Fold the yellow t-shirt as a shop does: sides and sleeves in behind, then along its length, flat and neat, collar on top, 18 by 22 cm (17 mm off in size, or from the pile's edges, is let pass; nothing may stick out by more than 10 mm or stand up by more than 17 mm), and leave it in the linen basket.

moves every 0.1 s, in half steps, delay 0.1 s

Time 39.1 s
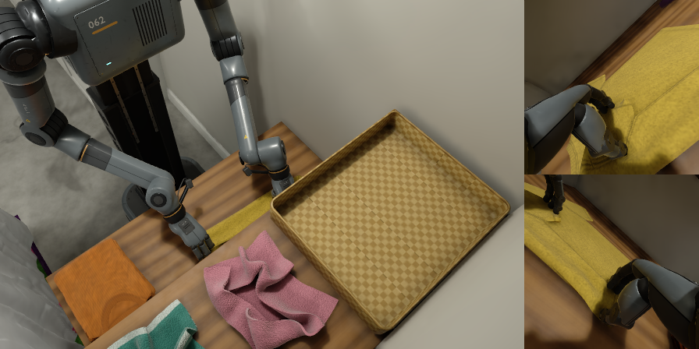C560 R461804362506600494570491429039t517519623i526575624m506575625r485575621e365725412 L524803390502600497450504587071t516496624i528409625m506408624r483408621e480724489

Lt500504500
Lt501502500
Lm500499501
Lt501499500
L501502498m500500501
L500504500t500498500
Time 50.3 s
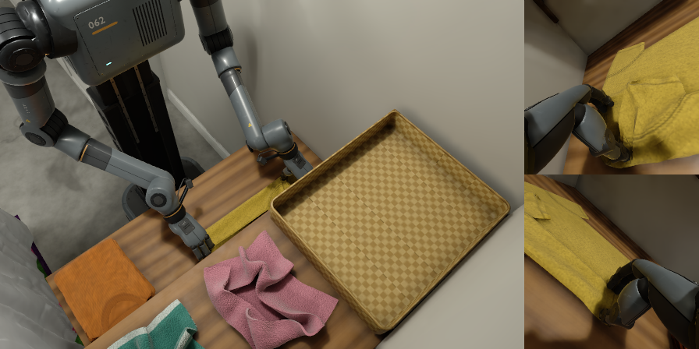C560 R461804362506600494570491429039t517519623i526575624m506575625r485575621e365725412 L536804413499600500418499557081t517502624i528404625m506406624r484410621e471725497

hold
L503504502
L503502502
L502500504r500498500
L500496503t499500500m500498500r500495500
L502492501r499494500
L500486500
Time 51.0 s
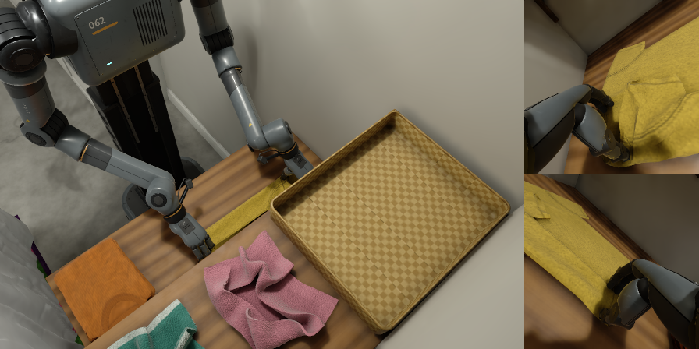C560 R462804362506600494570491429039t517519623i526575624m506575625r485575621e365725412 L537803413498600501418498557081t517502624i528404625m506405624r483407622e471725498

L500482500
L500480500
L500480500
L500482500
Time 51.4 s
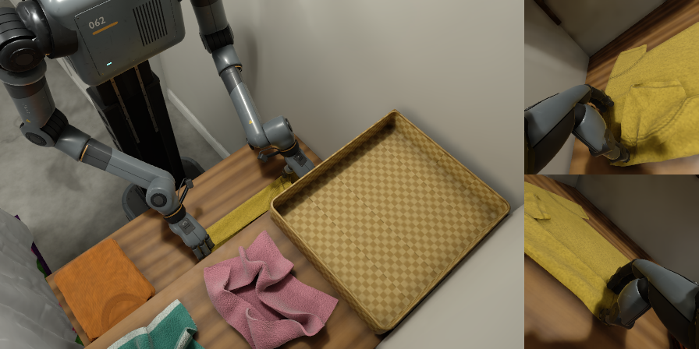C560 R462804362506600494570491429039t517519623i526575624m506575625r485575621e365725412 L537799413498600501418498557082t516502624i528404625m506404624r483404621e471724499

L500486500
L500492500
hold
hold
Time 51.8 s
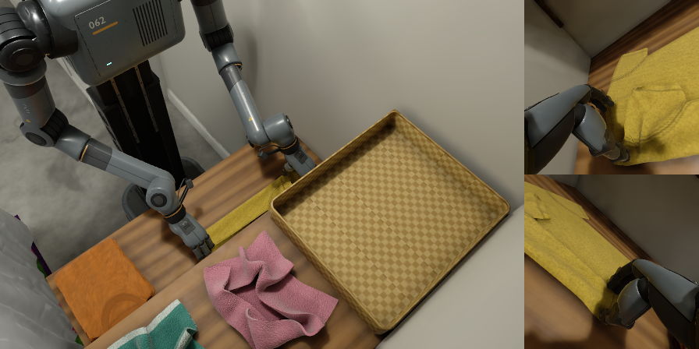C560 R462804362506600494570491429039t517519623i526575624m506575625r485575621e365725412 L537797413498600501418498557082t516502624i528404625m506404624r483404621e471724500

R500496500 L499494492498504499500i500502500m500501500
R500490500 L497488483t500496501i500504501m500502501r500504500
R500486500 L495482476500506500500t501483501i499510501m500506500
R501484498t500499500 L492480470500508500500t500497500i500505500m500505500
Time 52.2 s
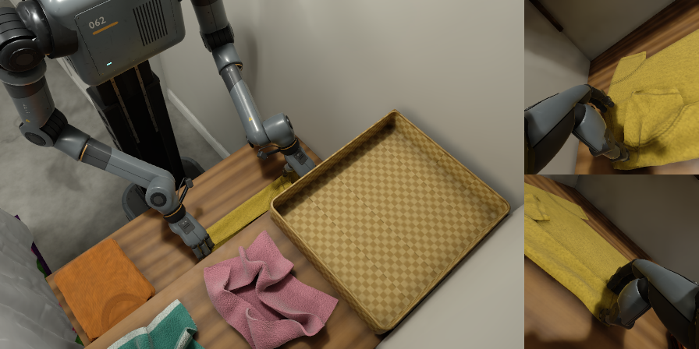C560 R462802362506600494570491429039t517519623i526575624m506575625r485575621e364724412 L536795410499600500420499559073t517497625i528408625m506407625r483407621e472724499

R502482497 L491480464500508497500t500501499m500504500r500504500
R504480495 L492482457500508497500t500503498i500502499m500505500
R506480492502500501500 L493486451498510499500t500500499i500503500r500504500
R511480488503502502500r500499500 L493494448499512502500t500496500i500505500m500505500r500504500
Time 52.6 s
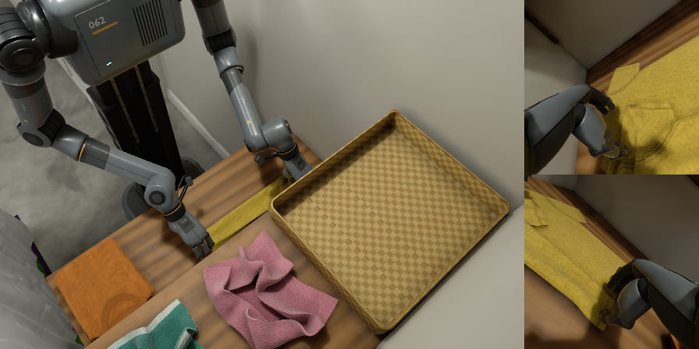C560 R462798361506600494570492429040t517518623i526575624m506575625r485575621e363724411 L534791401500600500424500565066t517496623i527413625m506413624r484411621e474725495

R517482483503504502500t501504500i500498500m500499500 L495496445500514500500t500494500i500504500m500504500r500504500
R523482475502504504500t500502500i500499500r500498500 L498496442500514500500i500505500m500505500r500504500
R529482467504502505500t500504500i500498500 L499496443500512500500t500496500i500504500m500504500r500504500
R531482463505502504500t501509499i500496500m500497500 L498498442499512502500t500496500i500505500m500505500r500505500
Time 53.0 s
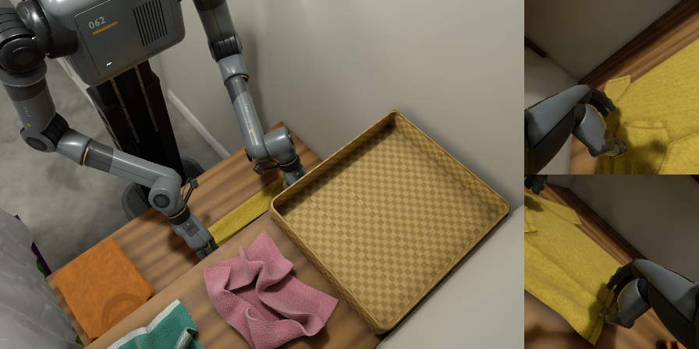C560 R467794356503600496569495427037t517521623i526574624m506574624r485574621e368725406 L534790389500600500431500572055t517490623i527418625m506418625r484416621e479725486

R534486460503502502500t500501500i500499500m500499500r500499500 L500498446499512502500t500495500r500505500
R535488459503502502500t500505500i500497500m500497500 L502498450500512500500i500504500m500504500r500505500
R532488462503502502500t499496501i500501500m500499500 L503498455498510499500t500496500r500505500
R530490465502502501500r500499500 L502498460498508499500t500496500i500503500m500503500r500504500
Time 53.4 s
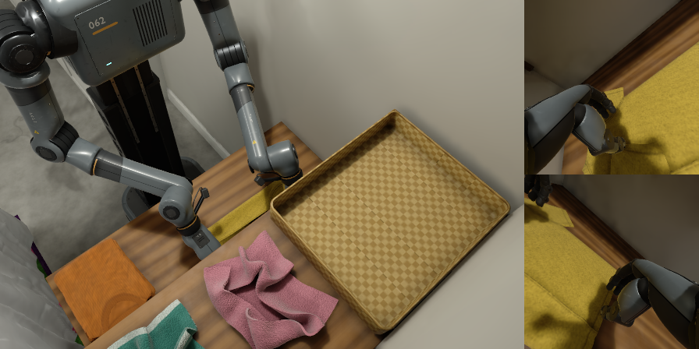C560 R474792347501600499568499426029t517525623i526571624m506571624r485573621e376725399 L534790378500600500437500578046t517485623i526423625m506423624r485422621e484723478

R527494470502502501500t500496500i500501500m500501500 L501498468500506500500m500501500e524490478
R519496477 L502498477500504500500t501489498i499507499m500504499e526490484
R509498487 L504500488t500499500i500501500m500501500
Lt500496500i500503500m500502500
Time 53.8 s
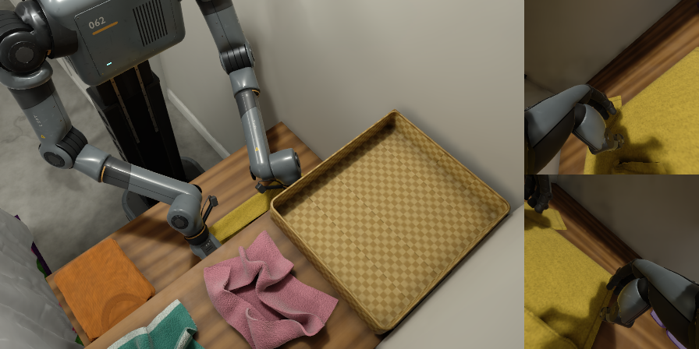C560 R478791342500600500567500426034t517521623i526572624m506572625r485572621e381724395 L535790373500600500439500580034t517478623i526428624m506426624r485424621e488722474

Lt499504501i500497501m500499501
Li500498500
Lm500499500
R500498500 L500498500t500501500
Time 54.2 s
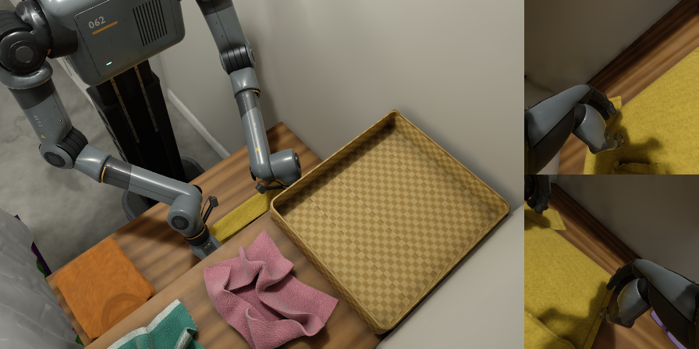C560 R478791342500600500567500426034t517521623i526572624m506572625r485572621e381724395 L535790373500600500439500580039t517481624i526425625m506425625r485424621e488722474

Re497508493 Le504510505
Re495516494 L500498500500502500500e505518506
Re495524496 Le503524507
R500498500e495528496 Le503528507
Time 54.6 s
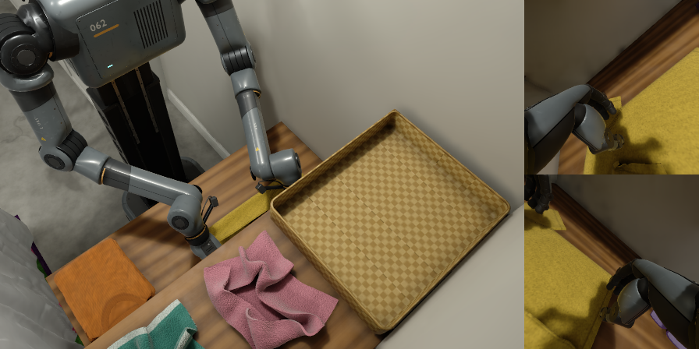C560 R478790342500600500567500426034t517521623i526572624m506572625r485572621e380727395 L535789373500600500440500580040t517481624i526425625m506425624r485424621e489725475

Re495534496 L500500500e504534508
Re495538496 Le504538508
R500498500e495540496 Le505540506
Re496540495 Le505540506
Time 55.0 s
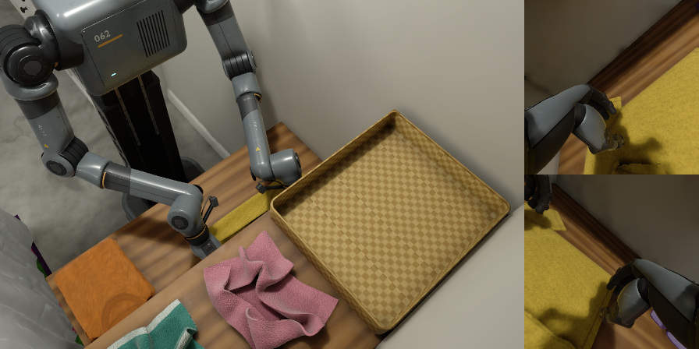C560 R479790342500600500567500426034t517521623i526572624m506572625r485572621e379735394 L535789373500600500440500580040t517481624i526425625m506425624r485424621e489733477

Re498540496 Le506540505
Re498540496 Le505540504
Re499538494 Le506538502
R500500500e501536496 Le506536502
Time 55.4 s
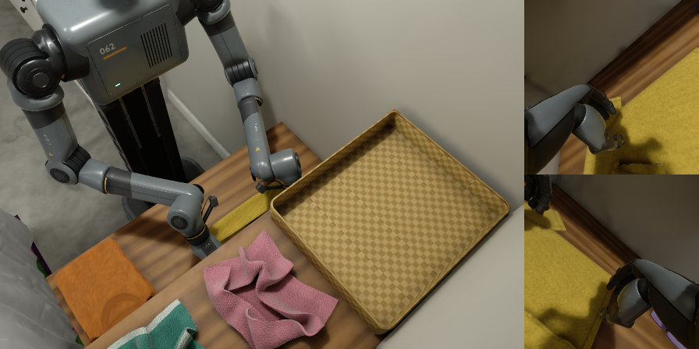C560 R479790342500600500567500426034t517521623i526572624m506572625r485572621e378744393 L534789373500600500440500580040t517481624i526425625m506425624r485424621e491741478

Re502532497 L501500498e506532499
Re502528497 Le506526499
R500500500e502520497 Le503520500
Re502516497 Le503516500
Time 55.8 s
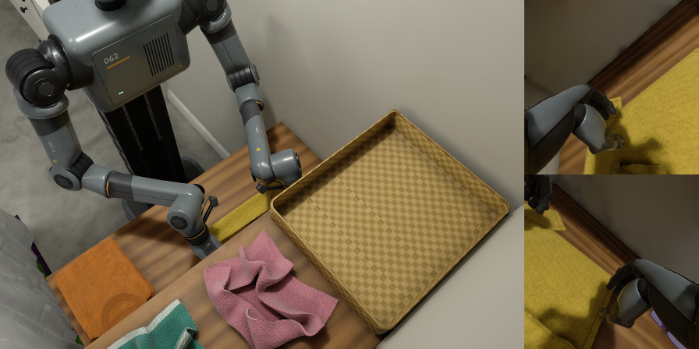C560 R479790342500600500567500426034t517521623i526572624m506572625r485572621e378749393 L535790373500600500440500580040t517481624i526425625m506425624r485424621e491746478

hold
hold
hold
hold
R504502495 L505502496500504500500r500501500
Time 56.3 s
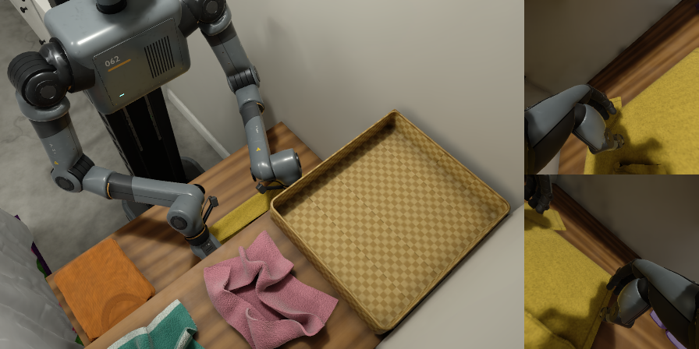C560 R479790342500600500567500426034t517521623i526572624m506572625r485572621e378751392 L535789373500600500440500580040t517481624i526425625m506425624r485424621e492748478

R508502489i500501500 L514502491500506500500r500502500
R516502482500502500500t500504500i500498500m500499500 L522500486500510500500t500495500i500502500m500501500
R518502478t500501500i500499500r500499500 L526502484500512500500t500498500m500502500r500502500
R520502475t500504500i500498500 L531504481499516502500t500495500i500502500
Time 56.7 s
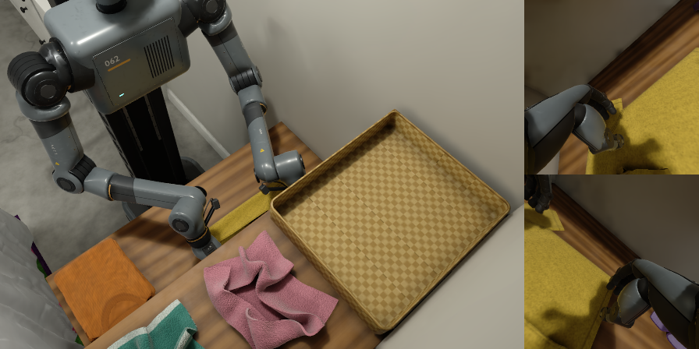C560 R481791339500600500566500425032t517523623i526572624m506572624r485572621e382750390 L538790370500600500445500583037t517479624i526426624m506426624r485426621e496746475

R522504474t500500501m500499500r500499500 L534504477497518500500t501490498i500506499m500504499r500502500
R523506472t500503500i500499500r500499500 L536504477498520499500t500499500i500501500m500501500
R524508470500502500500t500499500i500499500m500498500r500499500 L538508475500520500500t500494499i500504500m500502500r500503500
R525510472r500499500 L539508474500520500500t499504501i500500501
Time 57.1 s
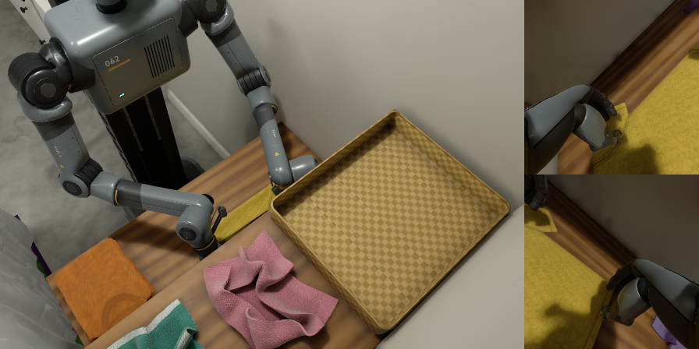C560 R486792333500600500566500425029t517525624i526570624m506571624r485571621e388748387 L545791366500600500457500590028t517474623i526430624m506428624r485428621e503742470

R524510473t500499500i500499500r500499500 L539510474498522499500t500498500i500501500r500503500
R523512475t500504499r500499500e519486470 L536512474497520500500t501491498i500505499m500503499
R520512475t500502500m500498500r500498500e514482461 L533512475497518500500t500501500i500501500m500500501r500502500
R516516477t500503500i500499500m500499500e515484472 L531514478498516499500t500498500i500503500m500501500
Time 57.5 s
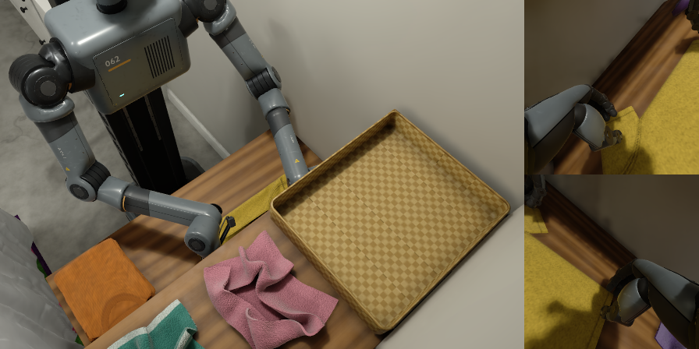C560 R491794328500600500566500424027t517526623i526569624m506569624r485570621e392745380 L554794360499600500471500596021t517469622i525433624m506431624r485431621e509736462

R514520481t501509498i500495499m500497499r500498500e517490487 L527518480498514499500t499505502i500500501m500501501r500502500
R513520485498502499500t500501500i500501500m500499500e516494494 L523520482497512500500t500500501i500501500m500501500
R511518488t500505499i500498500m500498500r500499500 L519518484497508500500t501494498i500504499m500503499
R509516491498500499500t499496501i500500501r500499500 L514516488498506499500t500501500i500500499m500502500
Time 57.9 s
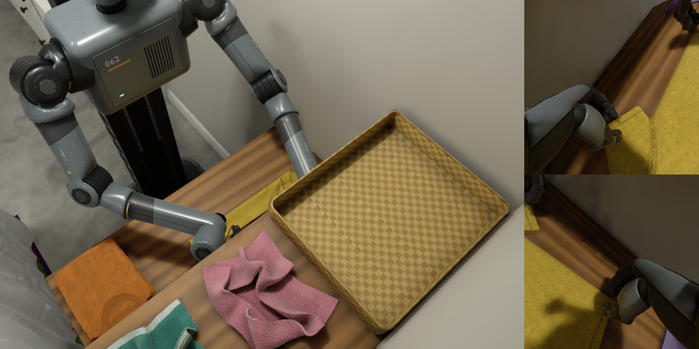C560 R494798323500600499565499424020t517530623i525568624m506567624r486568621e396744378 L559798356500600499481501598023t517472624i525434625m506431625r486433621e512730454

R506514495t500501500i500499500 L511512491498506499500t500502500i500499500m500502500
R502508497t500496501 L505506496
hold
hold
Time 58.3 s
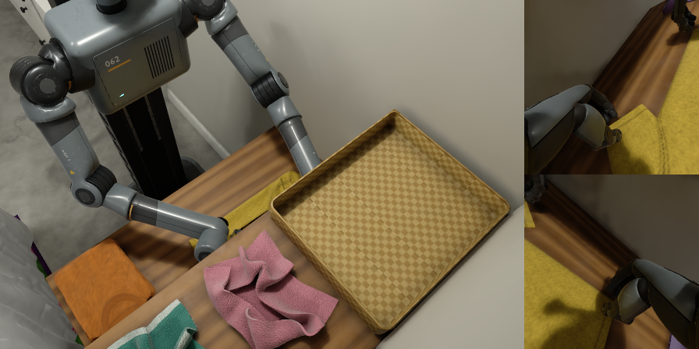C560 R495801322500600499565499424021t517529623i525567624m506566624r486567621e397743378 L561800354500600498485502599022t517472623i525434624m506433624r486433621e512728450

L500498500
R500500500
R500502500 L500502500
R500504500 L500504500
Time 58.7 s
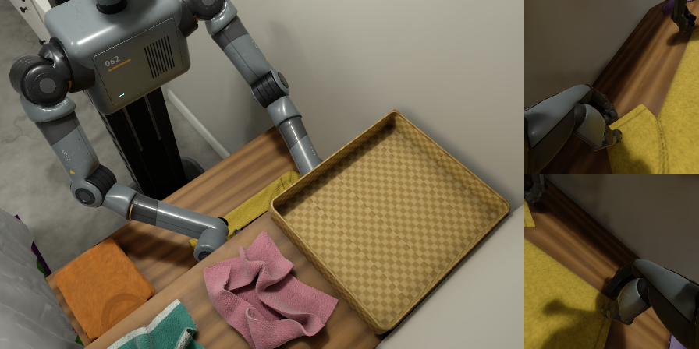C560 R495801322501600499565499424023t517527624i525567624m506566624r486567621e397743378 L561800354500600498484502599023t517473623i525433624m506433624r486433621e512728450

R500506500 L500506500
R500506500 L500508500
R500508500 L499510502
R500510500 L499508502
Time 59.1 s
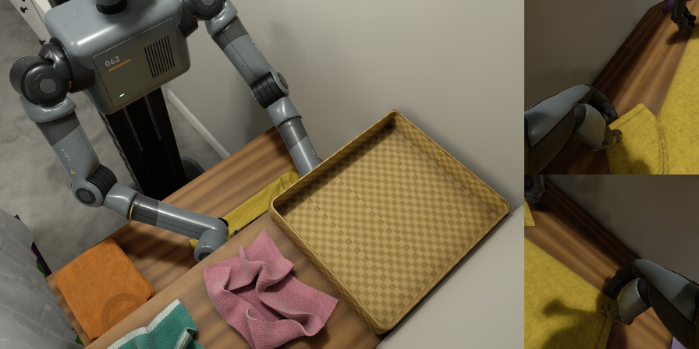C560 R495802322501600499565499424023t517527624i525567624m506566624r486567621e398743378 L561801354500600498485502599023t517473623i525433624m506433624r486433621e511727449

R500508500 L500508503
R502506501e497496490 L502508501
R500506500 L500508500
R500506497 L498506499
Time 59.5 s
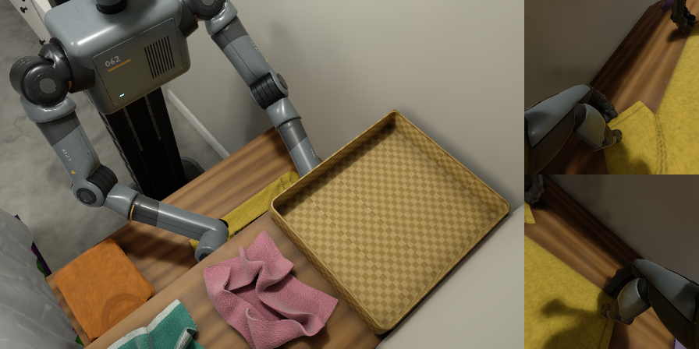C560 R496804322501600499565499424023t517527624i525567624m506566624r486567621e398743378 L562803355500600498485502599023t517473623i525433624m506433624r486433621e511727448

R500504500
hold
hold
R500502500 L500502500
R500504500
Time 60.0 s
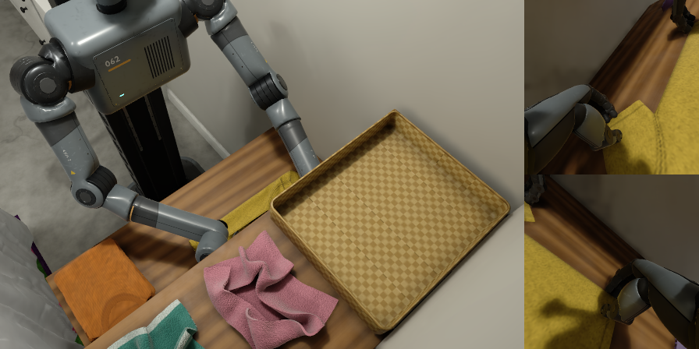C560 R495805322501600499565499424023t517527624i525567624m506566624r486567621e398743377 L562804354500600498485502599023t517473623i525433624m506433624r486433621e511727447

R500504500 L500504500
hold
R500504500 L500504500
hold
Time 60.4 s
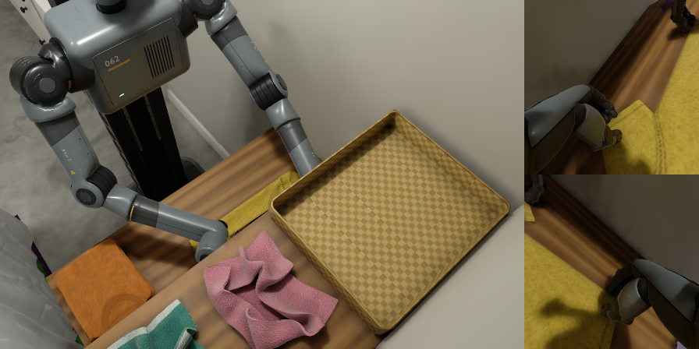C560 R495805322501600499565499424023t517527623i525567624m506566624r486567621e398743377 L562804354500600498485502599023t517473623i525433624m506434624r486433621e511727447

hold
Rt500501500i500501500r500497500 L499504502t500498500i500501500r500504500
R499504502t500507499i500498500m500499500r500495500 Lt501488497i500506499m500503499r500505500
Rt500502500i500500501r500498500 L500504503503500500500t503476492i499513496m500507497
R499504502t500504500i500497500m500496500r500498500 L500504503t504466485i498519493m500511496r500503500
R497504500i500496500 L500502503t504473487i499516494m500510497r500503500
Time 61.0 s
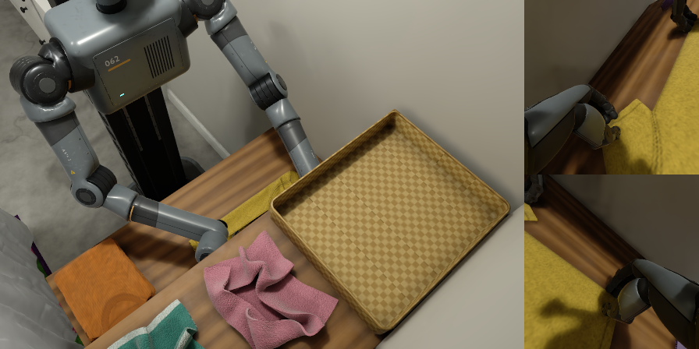C560 R495805322501600499565499424019t517530623i525566625m506565624r486563621e398743378 L561804355500600499485501599001t518457619i525442622m506438622r486438621e511727447

R496504502502500501500t501509498i500494499r500497500 L500500503t503479489r500503500
Rt503524492i499487496m500494498r500496500 L500500503i499516494m500505499r500503500
R499504502t505535483i498481492m500490495r500496500 L500500503502500501500t504483491i499517493m500506498r500503500
R499502502t504530485i499483493m500490496r500497500 Lt503487494i499515494m500506499r500504500
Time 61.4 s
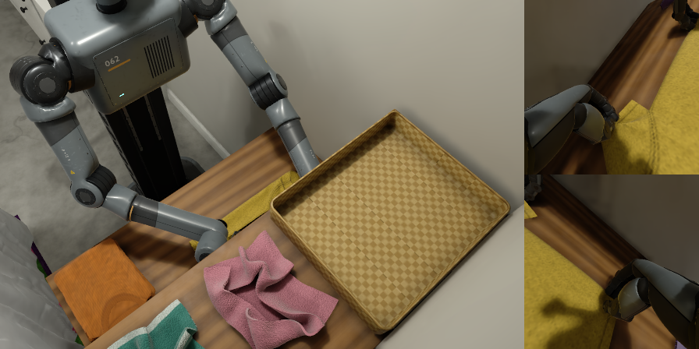C560 R495805323500600500565500424004t517539621i525559623m506561624r486561621e398743378 L561804355500600499485501599000t518448616i524443623m506444622r486441621e511727448

R498500503502500501500t504523487i499483493r500497500 L499500502i499515494
Rt504516491m500494498 Lt503486493i499516494m500506498r500503500
R499500502t504517490i499483493m500493498r500498500 L499502504t504484491i499517493m500507497
R499500502i499482493m500494498r500498500 L499502504503500500500t504482490i498519492m500508497r500502500
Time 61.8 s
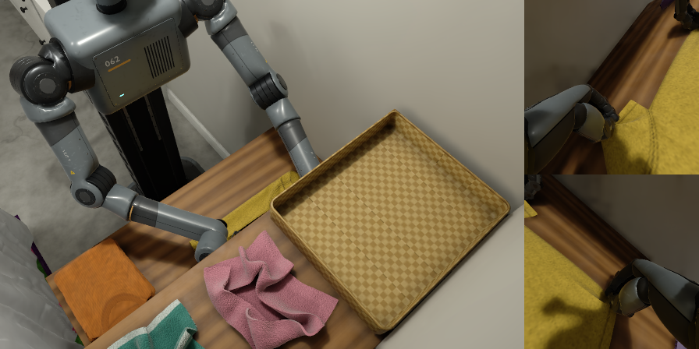C560 R494805323500600500565501424000t517553616i524557623m506555622r487557621e397743378 L561804356500600500485500599000t517448617i524443623m506445622r487445621e511728449

Rt504517490m500493498r500497500
Rt504518490i498481492 Lt504481489
Rm500493497 Li498519491m500508497r500502500
R500500500t505519489m500493497r500498500 Lt505480488
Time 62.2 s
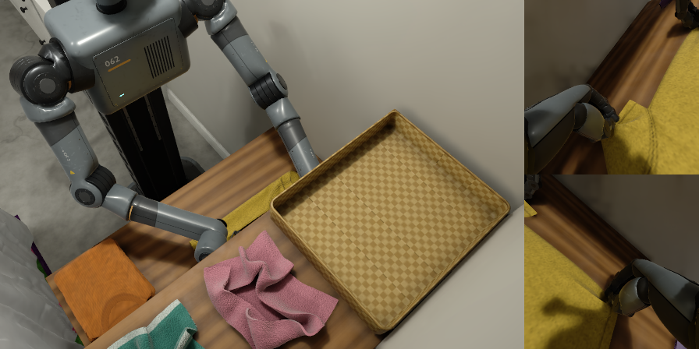C560 R494805323500600500565501424000t517552617i524556624m506554623r487554621e397743378 L561804356500600501485499599000t517448617i524444624m506446623r487447621e511728449

Rt505520488i498481491m500492497 Lm500509496
Ri498480491 Li498520491
hold
Rm500492496r500499500
Rt505521488
L502502501t505479488
R500498500i498480490 L500496503498498499500
R499494502498500499500t505521487 L500488503498494499500m500509496
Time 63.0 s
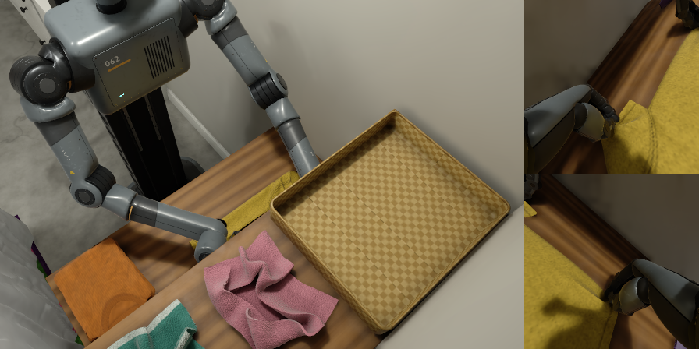C560 R494805323500600500565501424000t517553618i524556624m506554623r487551621e397743378 L561804356500600501484499599000t517448618i524444624m506446623r487448621e511728450

R499490502497500498500i498479490 L499482504497492498500i498521490m500510496r500501500
R499490502495500496500 L498476503495492496500t505479487
R496488502495500496500 L495474504495492496500
R496488505495500496500 L495472506495492496500t505478487
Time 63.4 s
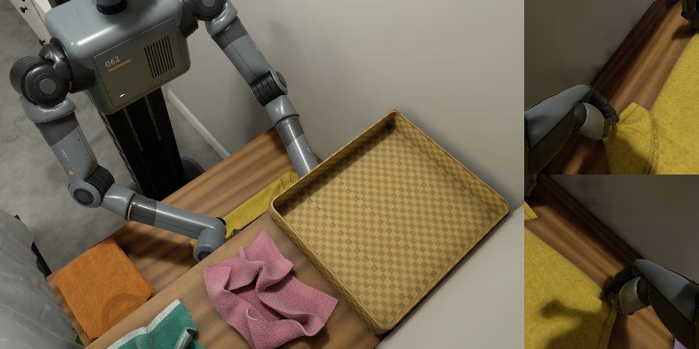C560 R494803324501600498565497424000t516553618i524556624m506554623r487551621e395744379 L561800357502600498479502598000t517448618i524445624m506446623r487449621e511732456

R495490504495500496500 L493474510495490496500
R496488505495500496500 L491472513494490498500
R495486506495500496500 L487472515495490496500r500501500
R494486508496500495500 L487474515495490496500
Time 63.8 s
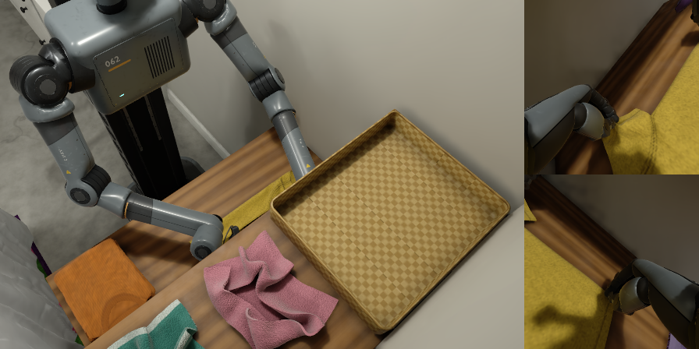C560 R493801325504600494565493424000t516553618i524556624m506554623r487551621e392745380 L559794359505600494472507596000t517448618i524444624m506446623r487449621e509737464

R495492506498500496500 L492484511497494498500
R499498502498500499500t504518489i498481492m500493497 L496494505
Rt503512493i499486494m500495498
Rt502505496i499490496m500497499
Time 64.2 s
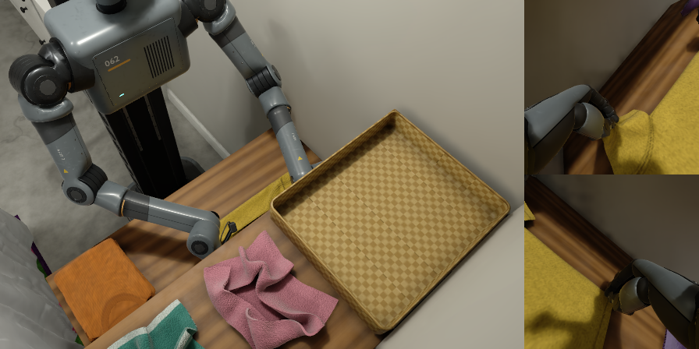C560 R493799325506600493565490424000t516552618i524556624m506554623r487551621e391746381 L557791361506599492468509594000t517448618i524444624m506446623r487450621e508738467

R500500500t500498499i500495498m500499500
Rt499491502i500499500m500502501
Rt499489503i500501501m500503502 L500498500
Ri500501501
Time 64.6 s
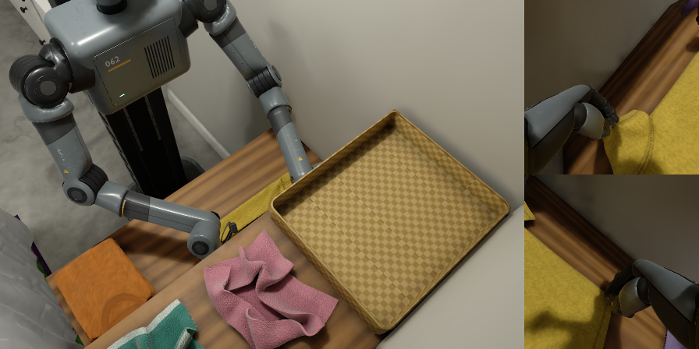C560 R493799325506600493565490424000t517548618i524556625m506553624r487551621e391746381 L557791361506600492468509594000t517448618i524444624m506446623r487450621e508738467

R501500498502500501500t499491503i500502501m500503501r500502500
R501500498503500502500t500491502i500504501m500505500r499507500
R501500498503500502500t500492502i500505500m500505500r499508500
R501502498503500502500t500492501i501505500m500506500r499509500
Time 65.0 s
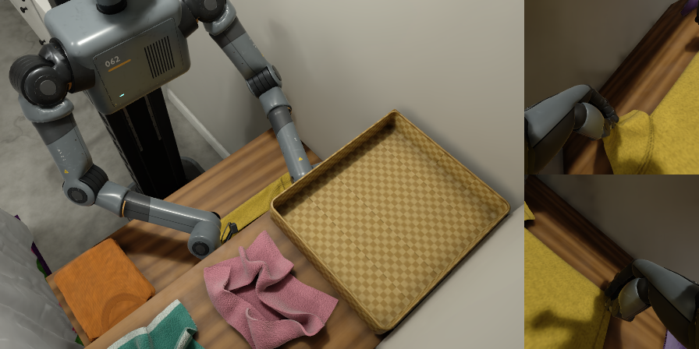C560 R493799325505600494565492424007t516536622i525560626m506559625r487555621e391745380 L558791361506600492469509594000t517448618i524444624m506446623r487450621e508738467

R504502498503500502500t500494501i500505500m500505500r499507500
R504500498502500504500i500504500m500504500r500505500
R501500498504500505500t501495501i500505500m500505500r499506500
R501504498505500504500i500503499
